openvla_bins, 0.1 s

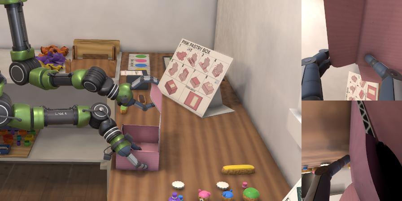R -23 226 1665, 68 64 36, -9 -41 91, 3, tips 0 -10 143, 12 11 145, -12 10 145. L 19 -30 1760, 100 -8 -4, 8 93 35, 67, tips 0 41 145, 12 -43 147, -12 -43 146. Base. Camera 1690, 3 -93 -36

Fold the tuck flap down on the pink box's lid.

128 128 128 128 128 128 0 128 128 128 128 128 128 128 128 128 123 133 130 128 130 124 136 128 129 128 128 128 128 128 128 128 128 128 128
